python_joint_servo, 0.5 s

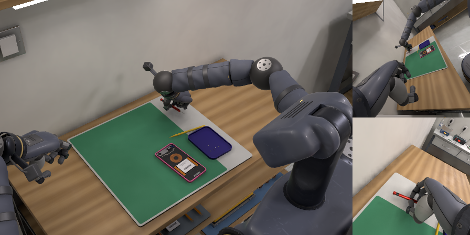R joints 100 20 -119 64 77 -86 140, 691 -247 828, 25 6 -97, -1 -100 -6, 0, tips 17 36 106, 19 54 108, 6 45 63, -10 42 56, -22 42 51. L joints 99 65 -69 87 126 -88 -46, 500 300 1066, 7 -13 -99, -23 96 -14, 14, tips 17 -26 107, 17 -68 108, 6 -43 74, -10 -40 66, -21 -39 59. Torso joints 560. Base. Camera -147 547 1796, 54 -52 -66, -68 -73 2
right.servo_j([1.750, 0.350, -2.075, 1.111, 1.342, -1.501, 2.448])
right.gripper.move(0.000)
right.move_thumb(0.017, 0.036, 0.106)
right.move_index(0.019, 0.054, 0.108)
right.move_middle(0.006, 0.045, 0.063)
right.move_ring(-0.010, 0.042, 0.056)
right.move_little(-0.022, 0.042, 0.051)
left.servo_j([1.728, 1.141, -1.201, 1.524, 2.202, -1.527, -0.795])
left.gripper.move(0.014)
left.move_thumb(0.017, -0.026, 0.107)
left.move_index(0.017, -0.068, 0.108)
left.move_middle(0.006, -0.043, 0.074)
left.move_ring(-0.010, -0.040, 0.066)
left.move_little(-0.021, -0.039, 0.059)
torso.move(0.560)
base.move(0.000, 0.000, 0.000)

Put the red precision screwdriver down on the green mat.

right.servo_j([1.661, 0.206, -2.078, 0.677, 1.438, -1.604, 2.452])
right.move_thumb(0.018, 0.041, 0.104)
right.move_index(0.020, 0.050, 0.105)
right.move_middle(0.006, 0.044, 0.063)
right.move_little(-0.021, 0.041, 0.051)
left.gripper.move(0.015)
left.move_index(0.017, -0.067, 0.108)
left.move_middle(0.006, -0.044, 0.074)
left.move_ring(-0.010, -0.041, 0.066)
left.move_little(-0.021, -0.039, 0.060)
